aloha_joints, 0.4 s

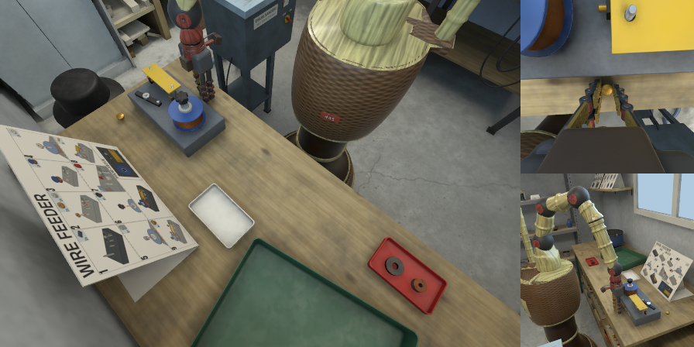R joints 62 23 46 93 0 17 -43, 259 -427 786, 0 -1 -100, -32 -95 1, 23. Torso joints 268. Camera 748 3 1438, -40 -17 -90, -43 90 2
[1.080, 0.403, 0.804, 1.619, 0.001, 0.305, -0.753, 0.17, 0.268]

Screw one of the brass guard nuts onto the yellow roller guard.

[1.075, 0.319, 0.769, 1.666, 0.002, 0.378, -0.945, 0.10, 0.268]
